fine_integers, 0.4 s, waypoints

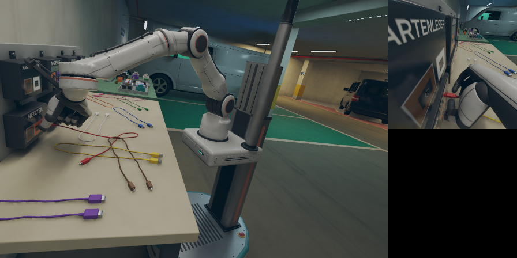R 768 15 905, 48 -21 -85, -40 -92 0, 10, tips 24 44 154, 25 89 157, 9 61 99, -15 60 86, -31 57 78. Base. Camera 690 812 1210, -50 -81 -31, -86 47 18
76761,1459,90450,28639,-5931,8048,964,2352,4422,15431,2483,8935,15690,937,6096,9937,-1452,5980,8623,-3125,5702,7822,0,0,0

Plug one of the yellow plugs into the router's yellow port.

76558,2137,91950,28724,-5711,8035,889,2356,4438,15431,2433,8806,15650,868,6174,10549,-1388,5812,9280,-3025,5602,8322,47,60,0
